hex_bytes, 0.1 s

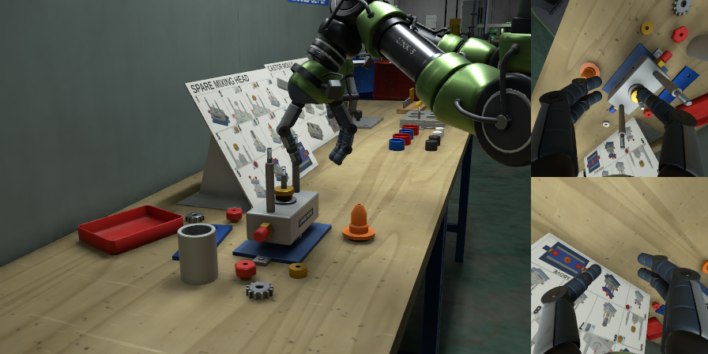R 162 190 1229, 0 100 -1, 34 -1 -94, 51, tips 0 -35 145, 12 33 147, -12 33 147. L 79 200 859, 0 100 0, -98 0 -17, 49, tips 0 34 145, 12 -32 147, -12 -32 147. Base. Camera 365, -1 26 96, 100 3 0

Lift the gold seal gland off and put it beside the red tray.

80080080080080080098D80080080080080080080080080079B8A187880C8048459C5800800800800800800800800800800800800
